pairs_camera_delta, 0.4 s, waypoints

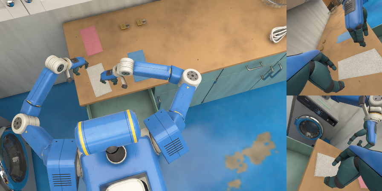R -188 -71 1485, 0 35 94, -99 -12 4, 24, tips 15 20 125, 16 73 125, 6 44 73. L -339 -140 1479, 0 36 93, -68 69 -27, 24, tips 15 -20 125, 16 -73 125, 6 -44 74. Base. Camera 2302, 0 -34 -94

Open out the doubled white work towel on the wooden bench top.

R: position x=-27 y=+20 z=+26 rotation rx=+0.2 ry=-8.1 rz=-22.3 grip=+1 thumb thumb_x=+0 thumb_y=+0 thumb_z=+0 index index_x=+0 index_y=+1 index_z=+0 middle middle_x=+0 middle_y=+0 middle_z=+0 | L: position x=+45 y=-43 z=+74 rotation rx=+0.6 ry=+7.5 rz=+19.8 grip=+1 thumb thumb_x=+0 thumb_y=+0 thumb_z=+0 index index_x=+0 index_y=-1 index_z=+0 middle middle_x=+0 middle_y=+0 middle_z=+0
